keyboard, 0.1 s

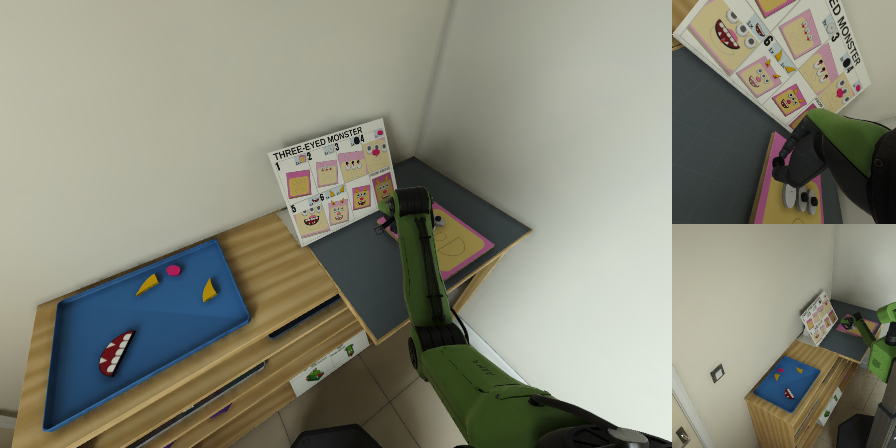R 169 546 523, 31 94 11, -34 1 94, 6, tips 16 31 124, 16 61 126, 7 44 68, -10 41 61. Base. Head -7 46. Camera 638, 0 72 70, 100 0 0

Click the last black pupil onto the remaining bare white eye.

> d18 w12 e3 x6
